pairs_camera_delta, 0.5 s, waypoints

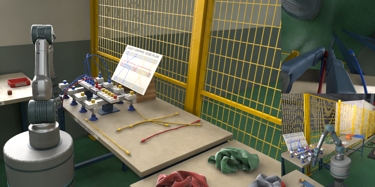R -553 142 1903, 5 85 52, -58 -40 71, 12. Base. Camera 1599, 4 -94 -34

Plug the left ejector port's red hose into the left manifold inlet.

position x=-46 y=-50 z=-12 rotation rx=-4.7 ry=+9.1 rz=+5.2 grip=-11 | base forward=+0 left=+0 turn_left=+0.0
